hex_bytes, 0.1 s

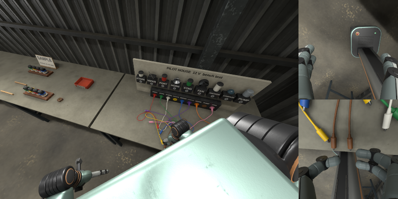R 154 730 154, -2 99 -15, 99 0 -14, 27, tips 0 -23 129, 12 21 131, -12 21 131. L -301 667 -19, 1 100 0, 93 -1 36, 126, tips 0 75 145, 12 -74 147, -12 -74 147. Base. Head -26 53. Camera 799, 0 80 60, 100 0 0

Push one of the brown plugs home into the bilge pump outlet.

7E580880D800800800CAA800800800800800800800800800800800800800800800000800800800800800800800800800800800800800800
